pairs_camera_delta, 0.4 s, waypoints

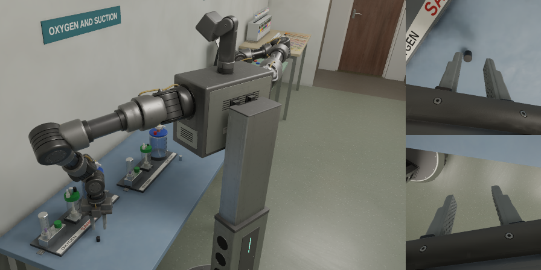R 154 -129 1945, -5 89 46, 0 -46 89, 52. L -407 358 1416, -5 89 46, 99 -3 17, 32. Base. Camera 1052, 6 -89 -46

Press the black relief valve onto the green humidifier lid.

R: position x=-1 y=+0 z=+1 rotation rx=+0.0 ry=+0.0 rz=-0.1 | L: position x=-5 y=+25 z=-5 rotation rx=+0.2 ry=-0.1 rz=+0.0 | base forward=+0 left=+0 turn_left=+0.1
